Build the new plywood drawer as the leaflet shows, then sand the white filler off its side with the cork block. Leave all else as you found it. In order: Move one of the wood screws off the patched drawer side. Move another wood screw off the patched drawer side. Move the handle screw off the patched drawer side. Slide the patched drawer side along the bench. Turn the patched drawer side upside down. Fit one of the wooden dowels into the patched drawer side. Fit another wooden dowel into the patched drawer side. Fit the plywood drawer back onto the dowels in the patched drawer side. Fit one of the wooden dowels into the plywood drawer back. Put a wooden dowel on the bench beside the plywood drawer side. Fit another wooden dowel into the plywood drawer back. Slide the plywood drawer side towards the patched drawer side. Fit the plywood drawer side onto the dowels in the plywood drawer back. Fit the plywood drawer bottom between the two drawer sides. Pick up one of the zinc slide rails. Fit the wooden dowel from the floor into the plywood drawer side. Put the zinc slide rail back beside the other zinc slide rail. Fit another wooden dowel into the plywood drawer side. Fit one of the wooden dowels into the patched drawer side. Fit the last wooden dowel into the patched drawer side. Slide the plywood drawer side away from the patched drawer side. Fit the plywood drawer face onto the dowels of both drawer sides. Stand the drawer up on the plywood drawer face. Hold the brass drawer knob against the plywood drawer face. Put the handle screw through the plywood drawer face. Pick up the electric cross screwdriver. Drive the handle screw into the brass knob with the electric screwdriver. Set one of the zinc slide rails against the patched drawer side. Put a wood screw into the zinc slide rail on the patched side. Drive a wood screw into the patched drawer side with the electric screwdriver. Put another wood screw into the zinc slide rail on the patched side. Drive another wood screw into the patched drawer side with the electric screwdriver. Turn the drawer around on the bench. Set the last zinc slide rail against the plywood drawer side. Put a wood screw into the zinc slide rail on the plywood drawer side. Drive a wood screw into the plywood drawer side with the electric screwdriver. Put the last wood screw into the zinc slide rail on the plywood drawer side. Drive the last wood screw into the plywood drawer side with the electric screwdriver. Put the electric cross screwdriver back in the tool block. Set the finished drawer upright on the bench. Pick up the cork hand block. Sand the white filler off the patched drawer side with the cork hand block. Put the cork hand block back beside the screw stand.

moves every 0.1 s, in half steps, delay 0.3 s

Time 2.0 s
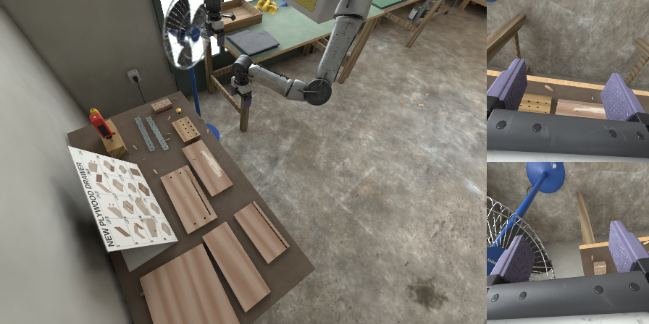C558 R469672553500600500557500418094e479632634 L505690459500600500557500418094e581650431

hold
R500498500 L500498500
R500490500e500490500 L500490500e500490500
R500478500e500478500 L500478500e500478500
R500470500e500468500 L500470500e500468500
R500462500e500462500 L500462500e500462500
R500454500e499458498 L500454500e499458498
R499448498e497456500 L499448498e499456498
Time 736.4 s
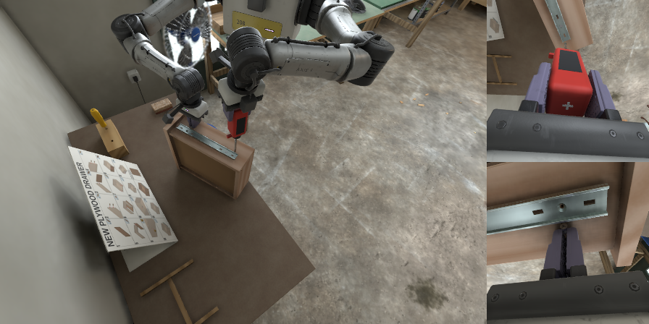C558 R462660392497600501414497550003e406611450 L500607357490598517588501547042e578579380

hold
R500514500
hold
R498514501500500500500
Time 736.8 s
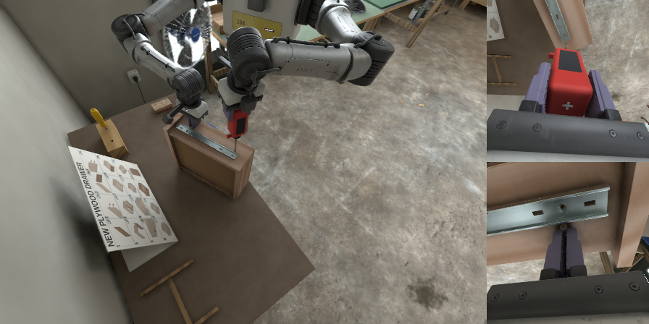C558 R462660392497600501414497550003e406611450 L500607357490598517588501547042e578579379

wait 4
R500500500
R497484500500500503500
R486462491495504514500
R470450480490510527500 L499494498
R454454474483516545500 L499484498
R446462470473520557500 L495474504499498498500
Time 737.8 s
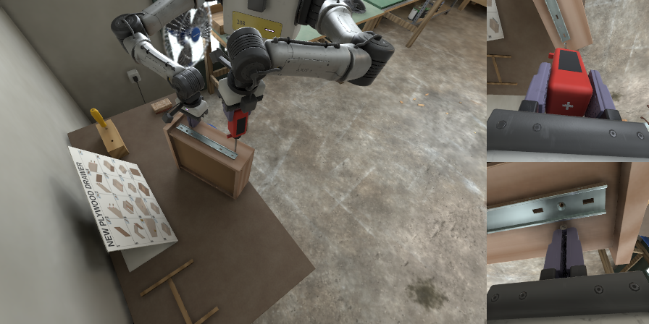C558 R461658392495600501414496551003e406611449 L500607357490598517588501547042e578579379

R461462467462520560500e524450475 L473468517499492498500
R487456465454516556500e538432464 L446468532500488500500
R530452466446506547500e552438459 L425472543500484500500
R564456473440498537500e567444456 L416478547500480500500
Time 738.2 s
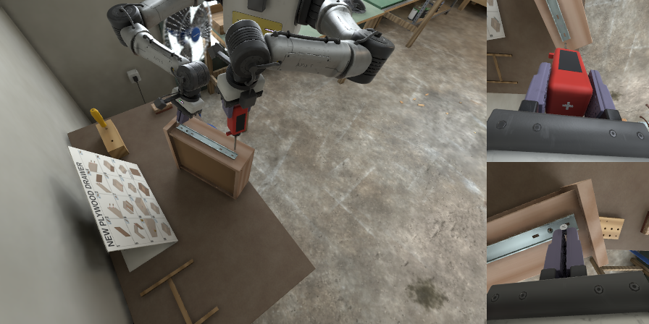C558 R451649386462592488426477563003e407602446 L499603357491598516588501548042e578578380

R574474483435490530500e569460459 L413478551500478500500
R558498492435484530500 L413480551500478500500
R509528506442482530500 L412478552500480500500
R466548515452482530500 L412478552500480500500
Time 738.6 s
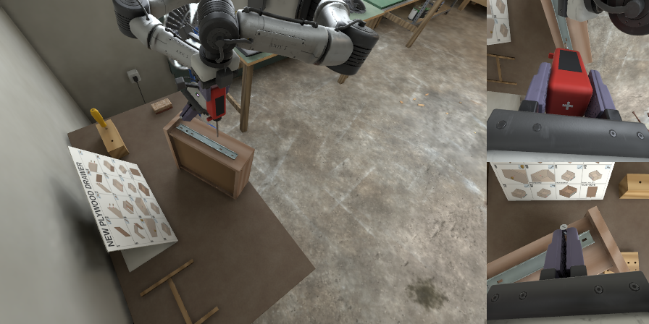C558 R459639379436563457435484574003e418589438 L483598367489598515581500559042e566573381

R451550518471486524500 L417484549501480502500
R463540517486492515500 L429490542501484502500
R482524509495496506500e486524508 L456508525500490500500e462494516
L478524511
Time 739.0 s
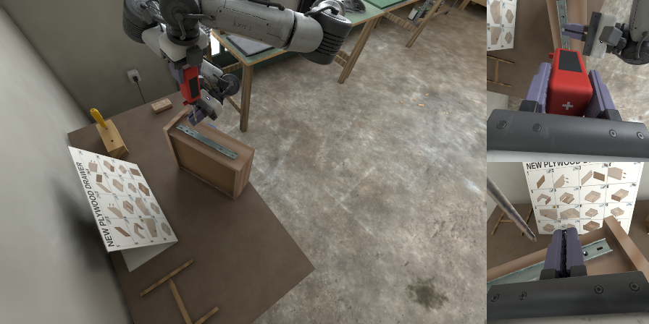C558 R459646381433526430427498569003e424590434 L464594378487598513570500571042e550570385

L495520504498498501500
L500506500
hold
hold
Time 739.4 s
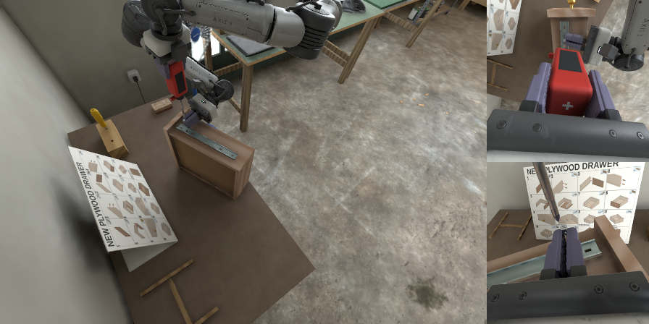C558 R456650383434520427425497567003e422595436 L456597383486598513566500575042e541569388

L498500501
L497502500
L497504500
L497504500
hold
